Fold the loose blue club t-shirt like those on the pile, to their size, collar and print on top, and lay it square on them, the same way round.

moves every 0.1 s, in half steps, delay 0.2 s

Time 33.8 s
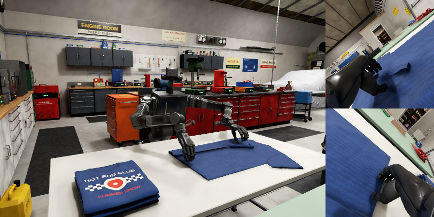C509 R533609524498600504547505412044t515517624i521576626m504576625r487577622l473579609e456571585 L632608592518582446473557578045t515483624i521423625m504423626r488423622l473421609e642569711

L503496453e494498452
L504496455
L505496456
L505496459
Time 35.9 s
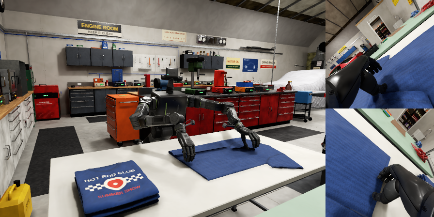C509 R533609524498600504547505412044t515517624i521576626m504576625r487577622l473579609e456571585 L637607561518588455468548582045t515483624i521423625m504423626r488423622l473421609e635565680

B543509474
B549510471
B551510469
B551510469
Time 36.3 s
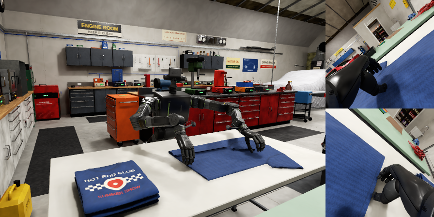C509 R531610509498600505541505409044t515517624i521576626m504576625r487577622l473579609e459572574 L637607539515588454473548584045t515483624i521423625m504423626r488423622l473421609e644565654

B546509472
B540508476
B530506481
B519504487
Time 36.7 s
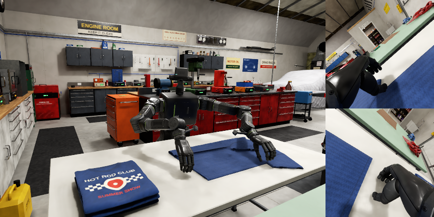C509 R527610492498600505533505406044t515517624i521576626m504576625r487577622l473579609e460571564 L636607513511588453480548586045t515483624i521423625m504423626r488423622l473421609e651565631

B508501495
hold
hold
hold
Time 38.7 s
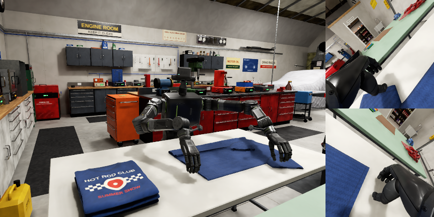C509 R535606485500600501537501407044t515517624i521576626m504576625r487577622l473579609e465571557 L651603507503595470491530595045t515483624i521423625m504423626r488423622l473421609e657553622

R531500505500494500500 L550500518517510500500
R532502503500494500500 L549506519517510500500
R532504503499494498500 L549510519517510500500
R532506503499494498500 L550512520517508500500
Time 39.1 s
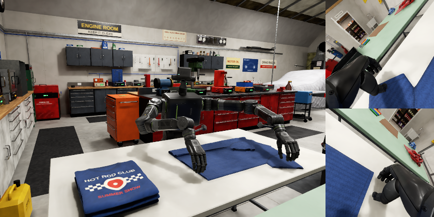C509 R542606486500600500541501409044t515517624i521576626m504576625r487577622l473579609e469570556 L661603511501598481497519598045t515483624i521423625m504423626r488423622l473421609e657552622

R531508505500494500500 L550516520519508499500
R531510505500496500500 L549520519519510499500
R530510503500496500500 L545522517516510498500
R517508503 L527514513509506498500
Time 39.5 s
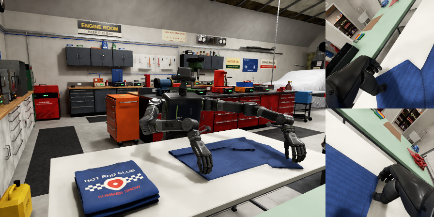C509 R550609486500600500545500411044t515517624i521576626m504576625r487577622l473579609e476571556 L673608516499600496504504600045t515483624i521423625m504423626r488423622l473421609e652556615

hold
L499496506
R497496502
hold
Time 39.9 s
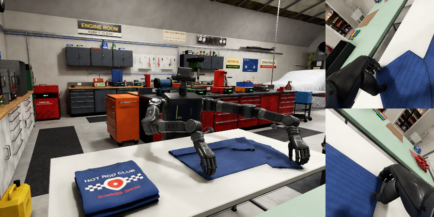C509 R552610486500600501546501411044t515517624i521576626m504576625r487577622l473579609e478571556 L677610517499600500507500600045t515483624i521423625m504423626r488423622l473421609e649557611

hold
hold
R497498500 L494496502
hold
hold
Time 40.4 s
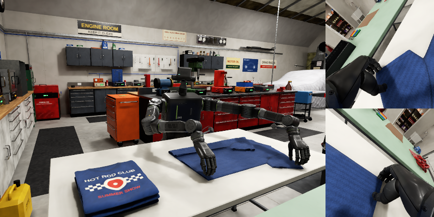C509 R552610486500600500546501411044t515517624i521576626m504576625r487577622l473579609e478571556 L677610517500600500507500600045t515483624i521423625m504423626r488423622l473421609e649557611

hold
R498502501 L497502502
R498508501 L497506502
R497514502 L496512501
R498516501 L496514501
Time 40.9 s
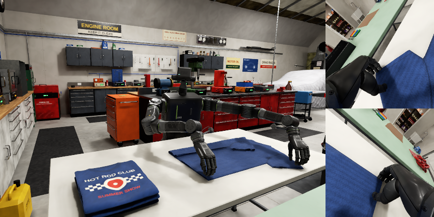C509 R552611486500600500546501411044t515517624i521576626m504576625r487577622l473579609e478572556 L677611517500600500507500600045t515483624i521423625m504423626r488423622l473421609e648558611

R498514501 L496514501
R500512503 L496510501
L496504501
hold
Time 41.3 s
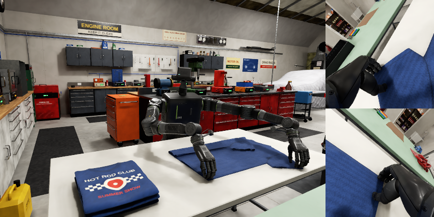C509 R552614486500600501546501411044t515517624i521576626m504576625r487577622l473579609e478573556 L677614516500600500507500600044t515483624i521424625m504424625r488423622l473421609e648559610

R498502501
hold
Lt500499500
R497502502t500505500i500495500m500495500r500495500l500495500 L496502505t500495500i500504500m500505500r500505500l500504500
R496502505 L496502508
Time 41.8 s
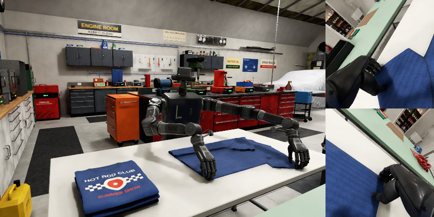C509 R552614486500600500546500411043t515518624i521576625m504576625r487577622l473579609e479573556 L677614516500600499507501600044t515483624i521424625m504424625r488423622l473421609e647560609

R495504506i500495500m500495500r500495500l500495500 L497504510t500495500i500504500m500505500r500505500l500504500
R495504506t500504500i500494500m500495500r500495500l500495500 L498504511t500496500i500504500m500505500r500505500l500505500
R495504506500500500500t500504500m500495500r500495500l500495500 L500504510t500496500i500504500m500505500r500505500
R493504508t500504500i500494500m500495500r500495500l500495500 L500504510t501496500m500505500r500505500l500505500
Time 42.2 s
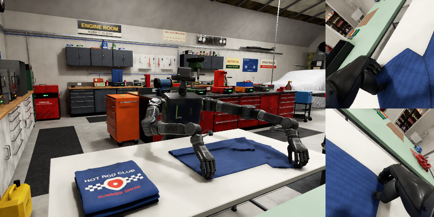C509 R552614487500600500546500411033t515522624i521570626m504570625r487571622l473573609e478573556 L677614517500600499507501600035t514479624i521428625m504430625r488429622l472426609e649560612

R493504508t500504500i500494500m500496500r500495500l500495500 L500504510t500496500i500504500m500505500r500505500l500505500
R495504506t500504500i500494500m500496500r500495500l500495500 L498504511t500496500m500504500r500505500l500505500
R495504506t500504500i500494499m500496500r500495500l500495500 L500504510t500496500i501503500m500504500r500505500l500505500
R494504509t500504500i500494499m500496500r500495500l500495500 L500504510t501496500i501503500m500504500r500505500l500505500
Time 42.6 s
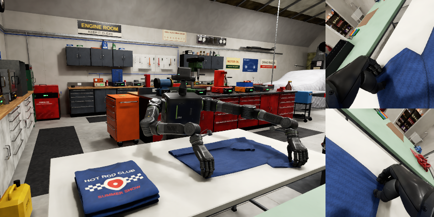C509 R551614488500600500546500411023t515526624i521564626m504565625r487565622l472567609e477574556 L677614518500600499507501600026t515475624i520432625m504435625r488435622l472432609e650560613

R494504509t500504500i500495500m500496500r500495500l500495500 L500504510t501496500i500503500m500504500r500505500l500505500
R495504506t500504500m500496500r500495500l500495500 L498504511t500496500i500503500m500504500r500505500l500506500
R495504506t500503500i500496500m500496500r500495500l500495500 L500504510t500496500i500503500m500504500r500505500l500506500
R493504508t500504500i500494500m500496500r500495500l500495500 L500504510t500496500i500503500m500504500r500505500l500506500
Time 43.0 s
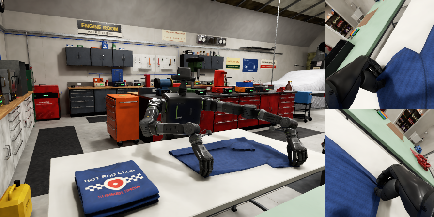C509 R551614489500600500546500411012t515532624i521558626m504560625r487558622l472560609e475574556 L677614520500600499507501600016t515469624i521436625m504440625r488442622l472439609e652560616

R493504508t500504500i500494500m500496500r500495500l500495500 L499504508t500496500i500503500m500504500r500505500l500506500
R493506508t500504500i500494499m500495500r500495500l500495500 L498504511t500496500i500503500m500504500r500505500l501506500
R495506506t500505500i500492498m500495500r500494500l500495500 Lt500496500m500504500r500505500l501506500
R496506505t500506500m500495500r500495500l500495500 Lt500496500i500503500m500504500r500505500
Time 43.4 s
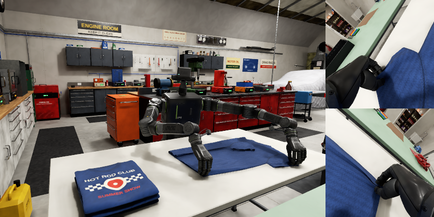C509 R550614490500600500546500411006t515534624i521554626m504556625r487553622l472555609e474574557 L677614521500600499507501600008t515465624i521440625m504444625r488447622l472446609e653559617

Rt500506500i500498500m500494500 Lt500496501i500503501m500504501
Rt500502499m500494499 Lt500495500m500504500
Rt500510497i499494498m501497498 Lt500493500i500504501m500505500
Rt502524491i498486494m501494496 Lt501491499i500506500m500501499
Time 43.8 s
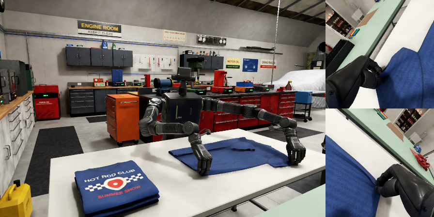C509 R550614490500600500546500411002t515535626i522553626m503551626r487547622l472549609e473574557 L677614521500600499507501600002t514463625i521443626m504448626r488452622l473451609e654559618

Rt504536484i498479491m501491495 Lt501496499i500507499
Rt505539481i498477489m501489494 Li500508498
Lt501488496m501505499
Lt503473490i499512495m501508497
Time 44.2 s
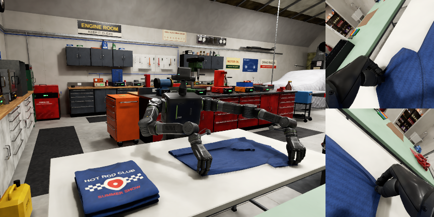C509 R550614490500600500546500411000t515537625i520552626m504552626r487547622l472549609e474574557 L677614521500600499507501600001t515463626i521447626m504447626r488453622l473451609e654559618

Lt505462482i498518491m501511495
Lt505459479i498520490m501511494
hold
hold
Li499521490m499512494
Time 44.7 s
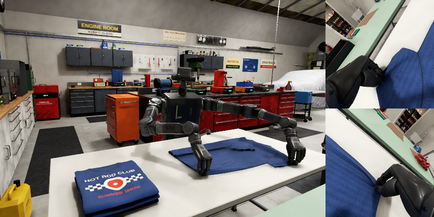C509 R550614490500600500546500411000t515537625i521552626m505552626r487547622l472549609e473574557 L677614521500600499507501600000t515461626i521447626m505448626r488453622l473451609e654559618

hold
hold
hold
hold
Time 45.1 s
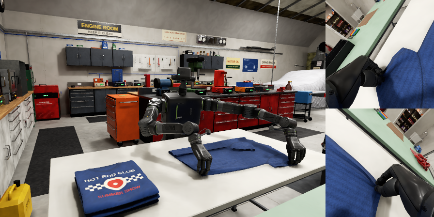C509 R550614490500600500546500411000t515537625i521552626m505552626r487547622l472549609e474574557 L677614521500600499507501600000t515461625i521446626m503449626r488453622l473451609e654559618

hold
Lt504461480
hold
hold
Lt504461480
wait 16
R497496502499500498500 L498480507500496500500e508482511
R496484505496500498500 L496456508497492500500e518468524
R495478506m500488494 L494438512493490500500e525464534
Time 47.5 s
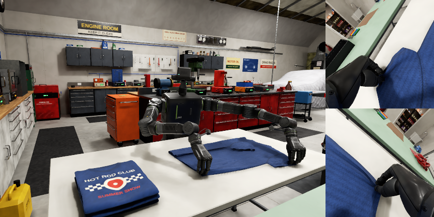C509 R550614490500600500546500411000t515537625i521552626m505552626r487547622l472549609e473574557 L677613521500600499506501600000t516460625i522445626m502451625r488453622l473451609e655558618

R493476508496500498500 L491438519493490500500
R494476509495500496500 L489442523493490500500
R493480510495500496500 L488446524494490499500
R493482510496500498500 L486450528494490499500
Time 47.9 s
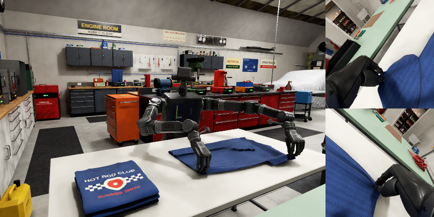C509 R549610491502600497546497411000t515537625i521552626m506552626r487547622l472549609e471573557 L676603524500600495500505600000t516460625i522445626m502451625r488453622l473451609e659553625

R491482512496500498500 L484452532494490499500
R492482513496500498500e488506504 L479454535494490499500
R491482514496500498500 L477454539496490501500
R490486517496500498500 L478458544496488501500e515476544
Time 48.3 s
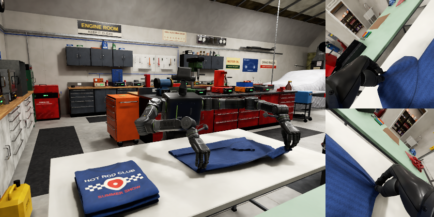C509 R548606493503600494546493412000t515537625i521552626m506552626r487547622l472549609e468573557 L673593529501600490492510599000t516459625i522445626m502451625r488453622l473451609e664547634

R489484518496500498500 L476460545497488500500
R487488520496500498500 L474464549497490500500
R487486520495500496500 L472466550497490500500
R488490521 L472470553497490500500
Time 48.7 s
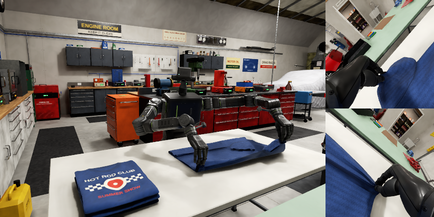C509 R546603497505599490546489412000t515537625i521552626m506552626r487547622l472549609e463573558 L668584539502599487484513598000t515459625i522445627m502451625r488453622l473451609e668542648

R488490521496500498500 L470474554500490500500
R488492521496500498500 L470478557500490500500
R487492520496500498500 L470482557500490500500
R487494522496500498500 L468486558500490500500
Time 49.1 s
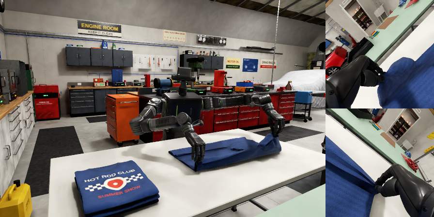C509 R544601501507599487546485412000t515537625i521552626m506553626r487547622l472549609e459574560 L663578550504599486476514596000t515459625i522445627m502451625r488453622l473451609e670543658

R487496522496500498500 L468488558503490500500
R487496522496500498500 L470492560503490500500
R487496522495500496500 L470498560503490500500
R487498522495500496500 L468502558504490502500
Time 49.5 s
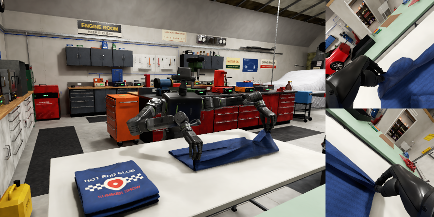C509 R542600504508598484545482413000t515537625i521553626m506553626r487547622l472549609e455574561 L657576560504599487470514594000t515459625i522445627m502451625r488453622l473451609e670544664

R487500522496498498500 L468504558504490502500
R485502521496500498500 L470508557504490502500
R488504521496500498500 L470514554506490501500
R488504521496500498500 L472518553507490502500
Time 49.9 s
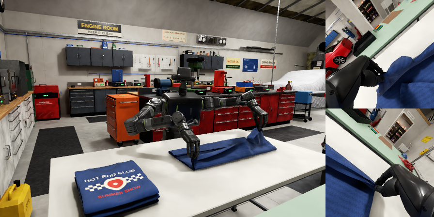C509 R540600509510598481545478413000t516538625i521553626m506553626r487547622l472549609e449576564 L651578574504599489462512592000t515459625i522445627m502451625r488453622l473451609e671547673

R490504520496500498500 L474520549507490502500
R489506518496500498500 L476522548507490502500
R489508518496500498500 L476526545508490504500
R490508517496500498500 L476530542508490504500
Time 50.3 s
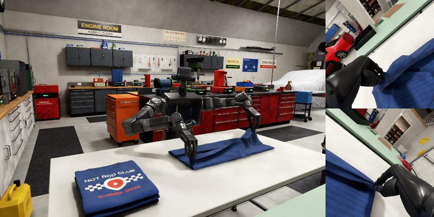C509 R538601512511597478545475414000t516538625i521553626m506553627r487547622l472549609e447577565 L646582583504600493456508589000t515459625i522445626m502451625r488453622l473451609e670549677

R491508514495500496500 L479532538508490504500
R492510513495500496500 L482534536508490504500
R492512513496500498500 L484536532508490504500
R491510512496500498500 L486540528509490506500
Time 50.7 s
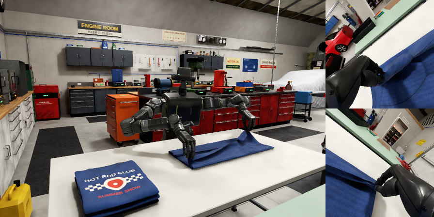C509 R536603515513596475544471415000t516538625i521553626m506553627r487547622l472549609e443578568 L641588592501600498449502586000t515459625i522445626m502451625r488453622l473451609e670551681

R493512510496500498500 L488542524509490506500
R494512509496500498500 L489542518509490506500
R496514508496500498500 L491542514509490506500
R496514505496500498500 L494544509509490506500
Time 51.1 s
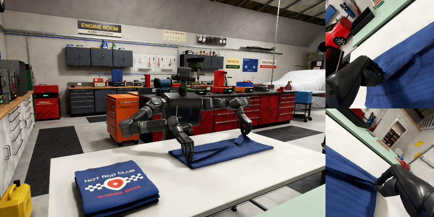C509 R535606517515595472543468416000t516538625i521553626m506553627r487547622l472549609e440580570 L638598597497600505443494582000t515459625i522445626m502451625r488453622l473451609e670553682

R498512504495500496500 L498542507506490505500
L498526504
R497502502 L500508503501496502500
hold
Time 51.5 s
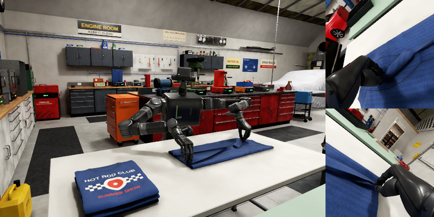C509 R535609518516594469543465417000t516538625i521553626m506553627r487547622l472549609e439582572 L638607599493599509438488578000t515459625i522445626m502451625r488453622l473451609e670553680

L498498501
hold
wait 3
R500498497504500502500 L502498496503500500500
R502500493509500506500 L504500489504498502500
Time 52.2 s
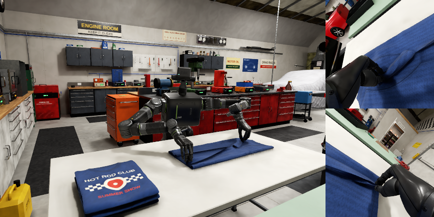C509 R535609518516594469543465417000t516538625i521553626m506553627r487547622l472549609e439582572 L638607599492599509437488577000t515459625i522445626m502451625r488453622l473451609e670553680

R504500489513500508500 L507502485505496504500
R504500489516500508500 L508502484506494505500
R506498491515500507500 L508502484506494505500
R502500493512500506500 L505502486504496505500
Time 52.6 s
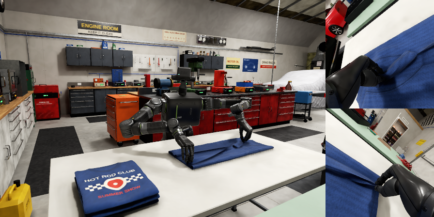C509 R536610516512597477544474414000t516538625i521553626m506553627r487547622l472549609e442580569 L639607596489599513436483575000t515459625i522445626m502451625r488453622l473451609e671552676

L502500493502498503500
hold
R498496501
hold
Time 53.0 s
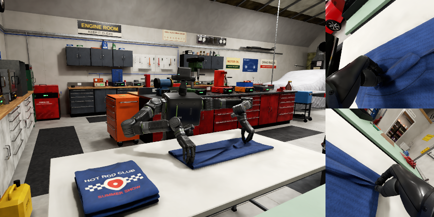C509 R536610515509598483545480413000t516538625i521553626m506553627r487547622l472549609e445579567 L640608594486598515435480573000t515459625i522445626m502451625r488453622l473451609e671552674

hold
hold
hold
L500498500
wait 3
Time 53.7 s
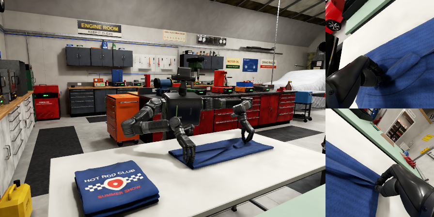C509 R536610515509598482545480413000t516538625i521553626m506553627r487547622l472549609e445579567 L640608594487598515435480573000t515459625i522445626m502451625r488453622l473451609e671552674

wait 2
R497498502503500500500t504533484i498480491m499490495r500503500l500502500 Lt504467484i497519492m502506496r499498500l499498500
R497498502505500504500t501513494i500497498m498503498r499511501l498512502 L498496501501498502500t502488494i499502498m501494499r499489501l497488501
R497496502508500504500t500489499i500515500m498514499r499522502l499523501 L498496501504498502500t499516500i498486500m501483501r499478502l498476501
R498496504508498504500t499479499i499522499m498519499r500522500l501524500 L500494500505498504500t499523500i495479500m500479501r500478500l501475500
R499496506508500504500t499475500i499523498m499516499l502514499 L500494500505498504500t500530500i498482499m502482500r501486499l502483499
